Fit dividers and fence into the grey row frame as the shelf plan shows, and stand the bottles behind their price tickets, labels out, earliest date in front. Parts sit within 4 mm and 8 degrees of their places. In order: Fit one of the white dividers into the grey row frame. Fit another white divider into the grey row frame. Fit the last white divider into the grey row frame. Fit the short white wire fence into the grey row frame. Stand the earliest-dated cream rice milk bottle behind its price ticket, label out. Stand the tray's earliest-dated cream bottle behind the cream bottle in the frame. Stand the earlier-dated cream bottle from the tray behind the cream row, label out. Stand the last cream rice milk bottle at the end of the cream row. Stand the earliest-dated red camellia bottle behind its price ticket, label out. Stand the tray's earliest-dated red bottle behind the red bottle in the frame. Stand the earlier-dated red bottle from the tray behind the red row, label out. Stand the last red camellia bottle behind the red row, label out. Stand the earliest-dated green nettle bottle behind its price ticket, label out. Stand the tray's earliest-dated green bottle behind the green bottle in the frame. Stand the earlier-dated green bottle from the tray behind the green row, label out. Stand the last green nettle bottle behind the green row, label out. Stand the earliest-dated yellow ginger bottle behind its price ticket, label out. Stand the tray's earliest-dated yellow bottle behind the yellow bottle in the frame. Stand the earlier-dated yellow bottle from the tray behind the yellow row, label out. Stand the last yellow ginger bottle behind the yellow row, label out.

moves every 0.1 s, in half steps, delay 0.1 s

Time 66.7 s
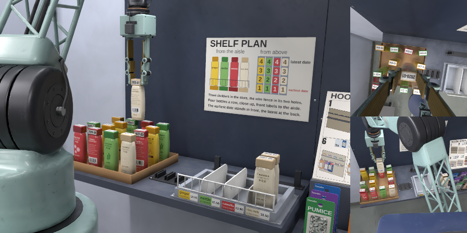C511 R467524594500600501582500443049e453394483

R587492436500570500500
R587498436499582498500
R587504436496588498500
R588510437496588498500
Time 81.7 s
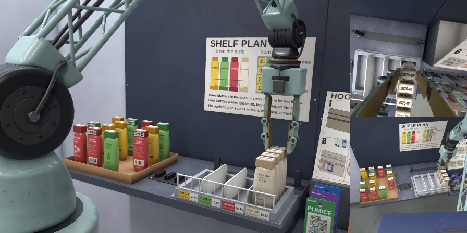C511 R582568518500600500586500448055e518403460

R427474534500498500500
R409488544500496500507
R402496545498496501500
R402500545500494503500
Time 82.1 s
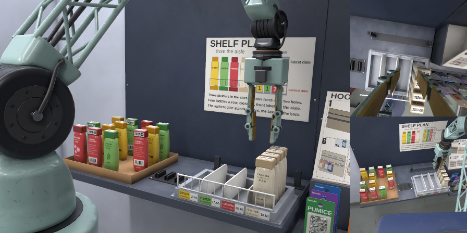C511 R567564525501600500586499450055e506398463

R402502544500494503500
R402500547500496503500
R400500546501496504500
R402500545501494504500
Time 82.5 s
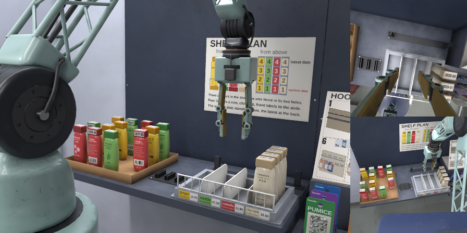C511 R543564536501600499588498453062e494396469

R402500545
R402502547503496503500
R402500547503494503500
R400500546501494504500
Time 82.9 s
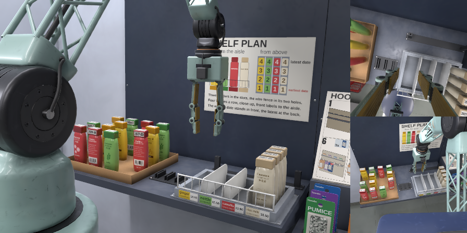C511 R524565545501600500590499456062e483395474

R400500546500494503500
R403500546
R402500547503496503500
R402500547503494503500
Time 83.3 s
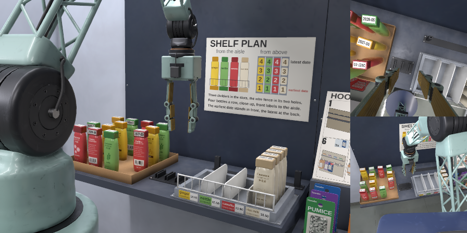C511 R499565556502600499592498460062e471395480

R402500547
R403500546501498504500
R409502541
R420502538
